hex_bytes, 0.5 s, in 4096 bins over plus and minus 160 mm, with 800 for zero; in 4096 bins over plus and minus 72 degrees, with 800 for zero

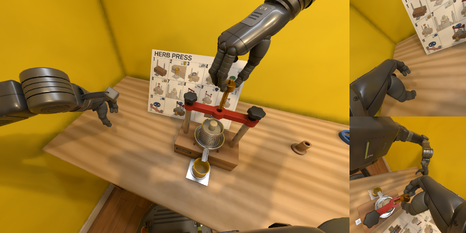R 129 165 245, 1 100 -1, -97 1 -24, 21, tips 16 28 124, 24 65 125, 6 63 125, -10 43 56, -22 42 51. L -233 345 297, 0 100 0, 8 0 -100, 52, tips 15 -13 125, 24 -80 126, 7 -80 125, -10 -40 66, -22 -40 60. Base. Head -5 45. Camera 488, 0 76 65, 100 -1 0

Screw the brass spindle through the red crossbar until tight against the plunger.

7F8809983800800800EFD7F07F47FF800800800800800800800800800800800800800800800800800800767800800800800800800800800800800800800800800800800800800800800
